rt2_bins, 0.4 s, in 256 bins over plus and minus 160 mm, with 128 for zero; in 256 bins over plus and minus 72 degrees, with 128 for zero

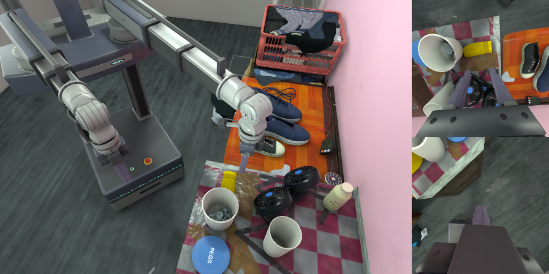R 601 -79 239, 21 0 -98, 0 -100 0, 0. L 744 258 234, 2 -3 -100, -67 74 -4, 45. Camera 1034 -57 912, -52 31 -80, 53 85 -1

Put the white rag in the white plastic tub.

0 128 128 128 128 128 128 254 118 197 128 129 124 72 112
